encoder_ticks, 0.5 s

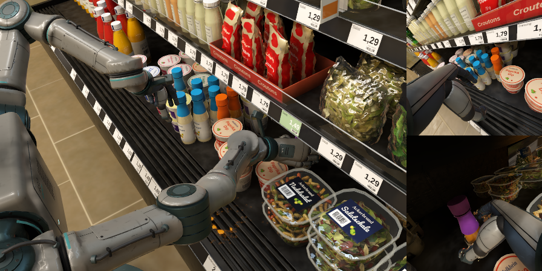R joints 78 -3 70 45 6 55 -31, 770 82 382, 63 53 -56, 65 -76 2, 85, tips 15 -3 122, 22 97 121, 4 98 123, -12 98 120, -28 95 102. L joints 149 60 38 135 41 106 -85, 456 247 528, 15 -9 -99, -50 -86 0, 58, tips 15 -11 122, 24 -84 123, 7 -84 123, -8 -32 78, -18 -32 70. Torso joints 318. Camera 270 -617 1151, 22 74 -64, 91 -40 -14
2934,2009,2842,2558,2118,2672,1699,85,15,-3,122,22,97,121,4,98,123,-12,98,120,-28,95,102,3743,2729,2478,3587,2511,3254,1083,58,15,-11,122,24,-84,123,7,-84,123,-8,-32,78,-18,-32,70,318

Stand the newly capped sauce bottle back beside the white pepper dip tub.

3038,2076,2775,2800,2053,2865,1696,91,15,-5,122,21,99,120,4,101,123,-12,101,119,-29,99,100,3743,2729,2479,3587,2511,3254,1083,58,15,-11,122,24,-84,123,7,-84,123,-8,-32,78,-18,-32,71,318
